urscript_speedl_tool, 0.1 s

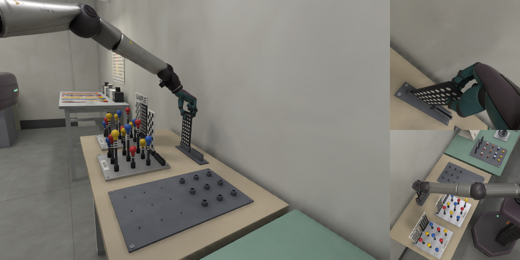R -21 207 958, 13 97 -20, 84 0 54, 15, tips 15 33 124, 24 62 125, 6 63 125, -10 40 66, -21 39 59. Base. Camera 1208, 2 27 96, 100 -8 0

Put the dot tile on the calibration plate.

speedl(in_tool([0.000, 0.000, 0.000, 0.00, 0.00, 0.00]), a=5)
rq_move(238)
set_thumb([-0.010, -0.169, 0.062])
set_index([0.010, 0.076, 0.032])
set_middle([0.000, 0.074, 0.042])
set_ring([0.000, 0.000, 0.039])
set_little([0.000, 0.000, 0.040])
set_base([0.000, 0.000, 0.00])
